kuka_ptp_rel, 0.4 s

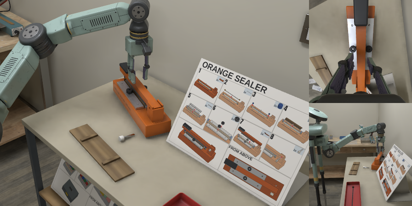R joints -27 116 80 71 67 107 64, 772 -126 985, 0 -1 -100, 92 -40 0, 38. Torso joints 530. Base. Camera -86 -970 1630, 63 56 -53, 68 -73 3

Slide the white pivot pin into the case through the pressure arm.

PTP_REL {A1 0.18, A2 1.16, A3 -3.80, A4 1.82, A5 -2.10, A6 3.01, A7 8.15}
GRIP(31.6)
